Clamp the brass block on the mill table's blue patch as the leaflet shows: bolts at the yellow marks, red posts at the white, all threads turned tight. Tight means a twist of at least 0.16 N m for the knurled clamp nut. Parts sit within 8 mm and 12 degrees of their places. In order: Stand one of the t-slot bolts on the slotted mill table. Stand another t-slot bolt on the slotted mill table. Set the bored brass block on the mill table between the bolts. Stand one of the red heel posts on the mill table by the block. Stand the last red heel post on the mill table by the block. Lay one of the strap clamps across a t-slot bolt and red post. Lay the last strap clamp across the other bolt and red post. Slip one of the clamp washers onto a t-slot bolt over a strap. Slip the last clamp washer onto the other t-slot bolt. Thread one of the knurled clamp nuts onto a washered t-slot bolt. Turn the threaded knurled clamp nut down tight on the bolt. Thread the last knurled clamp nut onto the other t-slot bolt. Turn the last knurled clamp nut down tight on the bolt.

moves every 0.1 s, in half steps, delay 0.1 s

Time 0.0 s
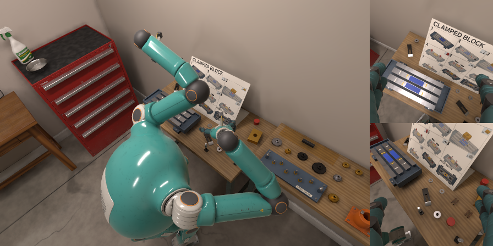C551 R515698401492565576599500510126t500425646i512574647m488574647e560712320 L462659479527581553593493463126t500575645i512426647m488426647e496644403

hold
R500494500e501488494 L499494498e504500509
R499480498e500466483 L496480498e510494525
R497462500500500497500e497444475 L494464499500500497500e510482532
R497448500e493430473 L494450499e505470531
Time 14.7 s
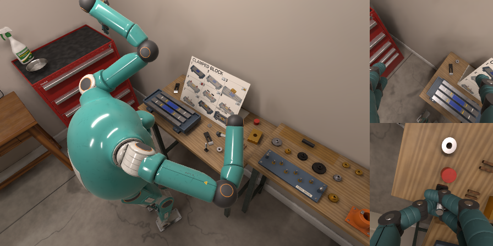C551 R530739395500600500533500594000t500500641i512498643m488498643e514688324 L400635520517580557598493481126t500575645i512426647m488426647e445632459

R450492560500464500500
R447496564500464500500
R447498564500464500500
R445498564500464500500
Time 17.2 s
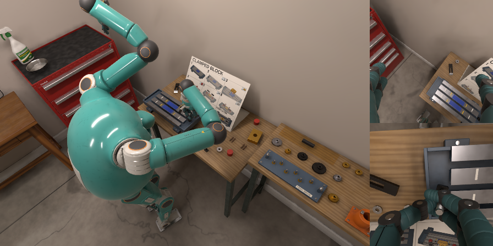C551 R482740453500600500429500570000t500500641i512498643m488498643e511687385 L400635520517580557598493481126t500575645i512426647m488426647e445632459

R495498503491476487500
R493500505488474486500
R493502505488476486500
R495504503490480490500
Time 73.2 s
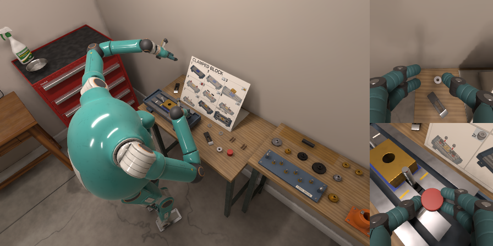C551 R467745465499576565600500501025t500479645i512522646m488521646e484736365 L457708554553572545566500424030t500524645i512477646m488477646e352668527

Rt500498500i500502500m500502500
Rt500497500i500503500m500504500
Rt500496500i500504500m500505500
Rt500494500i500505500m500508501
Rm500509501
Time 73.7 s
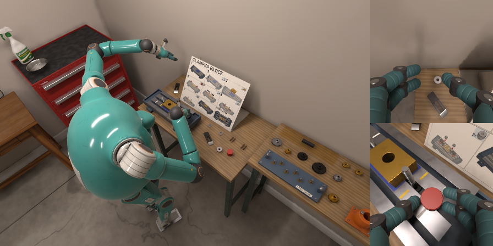C551 R467745465499576565600500501035t500473645i512526647m488524645e484736364 L457708554553572545566500424030t500524645i512477646m488477646e352668527

Rm500509501
Rm500508501
Rt500499500m500507501
Rm500506502
hold
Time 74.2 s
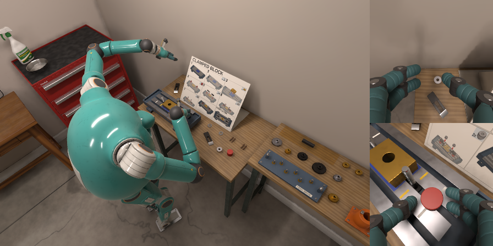C551 R467745465499576565600500501043t500470645i512529647m488531647e484736365 L457708554553572545566500424030t500524645i512477646m488477646e352668527

hold
R501486502m500503501
R504468499t500498500i500502500m500505501
R512450489m500500499
R525446473i500502500m500497499
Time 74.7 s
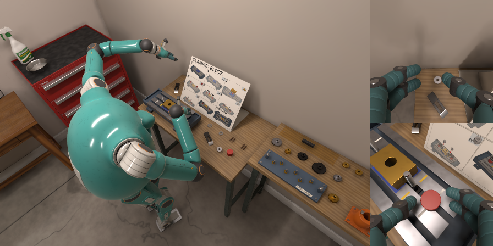C551 R468739464499576565600500501046t500469645i512530647m488535647e486734366 L457708554553572545566500424030t500524645i512477646m488477646e352668527

R549460451e536478465
R567482435498500501500
R574498428498500501500
R574506425
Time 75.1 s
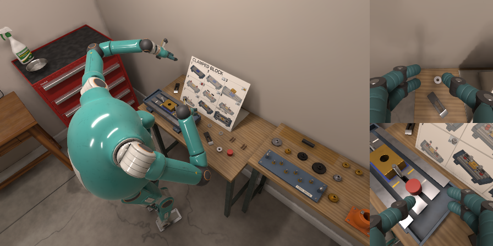C551 R481733452499576564600500501046t500468645i512531647m488532647e493731354 L458708554553572545565500424030t500524645i512477646m488477646e352668527

R576510424497500500500
R576512424
R574512425497500500500
R573510426
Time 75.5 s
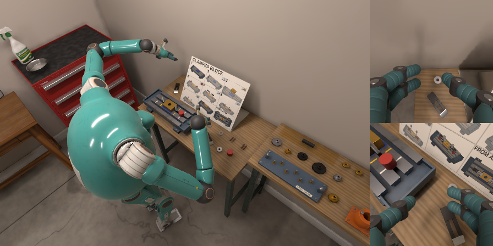C551 R497736435499577563600500501046t500468645i512531647m488532647e495728334 L457708554553572545565500424030t500524645i512477646m488477646e352668527

R573508426497500500500
R574510425
R574508425497500500500
R574508425
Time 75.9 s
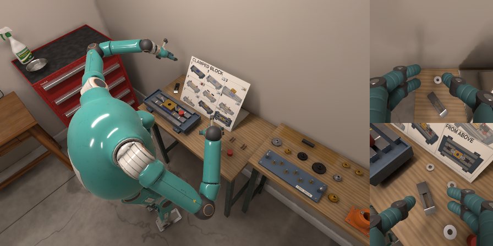C551 R512737419499578562600500502046t500468645i512531647m488532647e493723318 L457708554553572545565500424030t500524645i512477646m488477646e352668527

R574510425498500501500
R573516426498500501500
R563526433497500500500
R552536446
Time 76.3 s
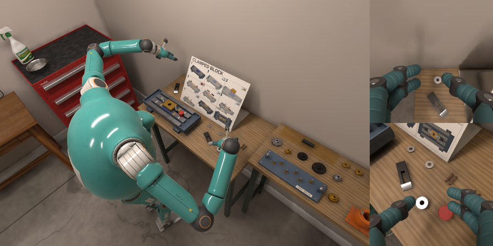C551 R527741403498579561600501502046t500468645i512531647m488532647e491718308 L457708554553572545565500424030t500524645i512477646m488477646e352668527

R533538467497500500500
R516532484
R505518497
R500506500
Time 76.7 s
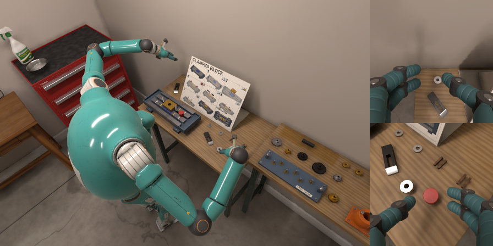C551 R532747399498580560600501502046t500468645i512531647m488532647e489719306 L457708554553572545566500424030t500524645i512477646m488477646e352668527

hold
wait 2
R496518505
R494536512
R493550515
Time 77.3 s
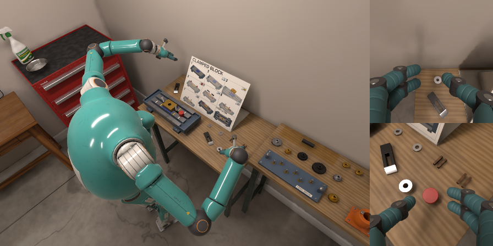C551 R532750399498580560600501502046t500468645i512531647m488532647e488720307 L457708554553572545566500424030t500524645i512477646m488477646e352668527

R496550515
R496542515
R500526510
R501512504
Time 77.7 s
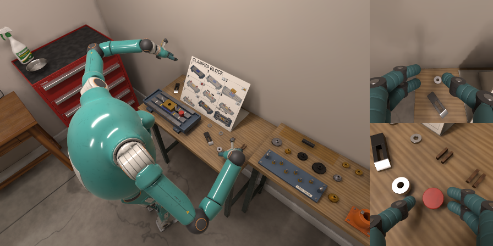C551 R531759402498580560600501502046t500468645i512531647m488532647e487724309 L457708554553572545566500424030t500524645i512477646m488477646e352668527

hold
hold
R498504501500498500500t500504500i500496500m500497501
Rt500505500i500495500m500496501
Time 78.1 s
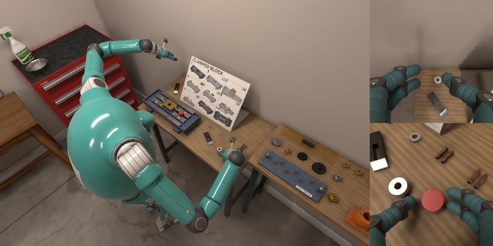C551 R531760403499580561600500502044t500469645i512530647m488530646e486724310 L457708554553572545566500424030t500524645i512477646m488477646e352668527

Ri500495500
Rt500505500i500495500m500495500
Rt500505500i500495500m500495500
R497504500t500505500i500495500m500495500
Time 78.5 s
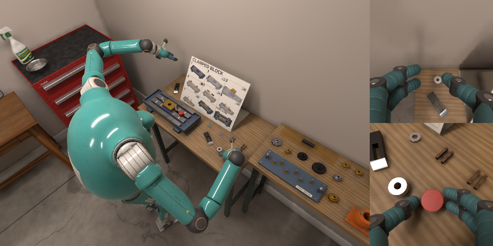C551 R531759403499580561600499503034t500475645i512524647m488529647e486724310 L457708554553572545566500424030t500524645i512477646m488477646e352668527

Rt500505500i500495500m500495500
Rt500505500i500495500m500495500
Rt500499500i500500499m500494500
hold
Rm500494500
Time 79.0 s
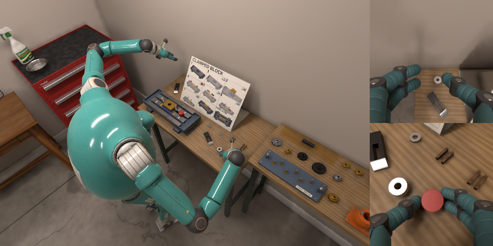C551 R531759403499579561600499503030t500477646i512522647m488526647e486724310 L457708554553572545566500424030t500524645i512477646m488477646e352668527

Rm500494500
Ri500501501m500494500
Rm500493500
Ri500501500m500493499
Rm500493499
Rt500503499i500497499m500496498
